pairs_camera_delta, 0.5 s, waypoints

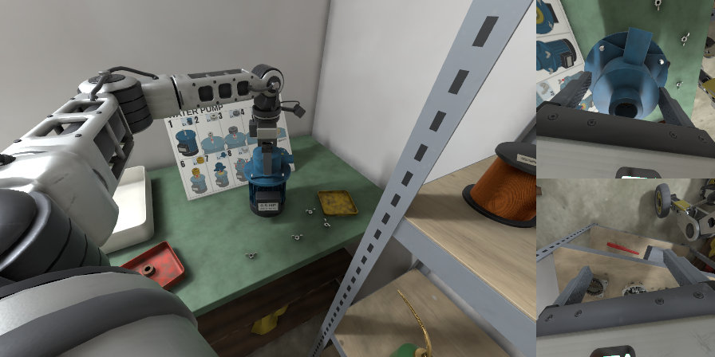R 338 616 -10, 0 78 63, -78 -39 49, 110. L -3 -55 604, 0 78 63, 2 63 -78, 100. Base. Head 39 39. Camera 519, 0 -78 -63

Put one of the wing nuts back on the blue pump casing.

R: position x=+0 y=+1 z=-1 | L: position x=-1 y=-34 z=-28 rotation rx=+0.0 ry=-0.6 rz=+0.0 | base forward=-1 left=+0 turn_left=+0.0
